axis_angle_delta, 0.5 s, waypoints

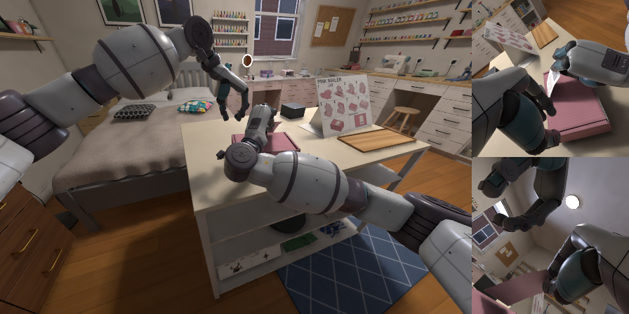R 842 -84 965, 77 -53 -35, 39 -4 92, 0, tips 22 48 152, 25 63 154, 9 56 79. L 851 60 981, -2 7 -100, -39 92 7, 26, tips 21 -35 153, 30 -81 155, 6 -82 154. Base. Head 4 34. Camera 286 6 1180, 83 6 -56, 7 -100 0

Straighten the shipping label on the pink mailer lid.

right position: -1.5 -0.3 -3.6; rotation: -0.16 0.99 0.02 4.0; thumb: 0.3 1.3 -0.4; index: 0.2 -1.4 -0.6; middle: 0.0 0.0 0.0
left position: 0.0 0.0 0.0; gripper: 2.5; thumb: 0.0 0.0 0.0
base: 0.0 0.0 0.0
head: -0.1 0.0
